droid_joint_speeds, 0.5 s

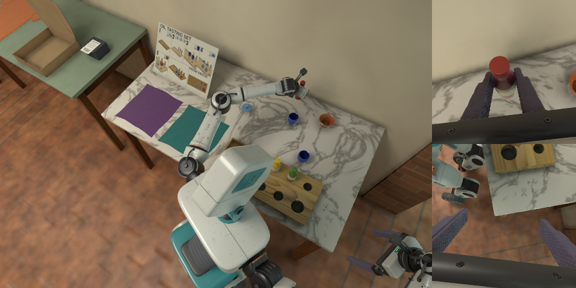R joints 139 69 -115 88 -49 104 -70, 399 -350 220, -4 42 -91, 100 9 0, 128. L joints 107 34 -108 59 -103 57 47, 762 343 134, 66 17 -73, 25 -97 0, 37. Torso joints 224. Base. Camera -59 -219 1246, 22 43 -87, 83 -55 -6

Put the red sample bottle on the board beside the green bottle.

[0.00, 0.00, 0.00, 0.00, 0.00, 0.00, 0.00, 0.00, 0.28, -0.11, -0.05, 0.53, -0.05, 0.30, 0.53, 1.00, -0.001, 0.000, 0.000, 0.000]
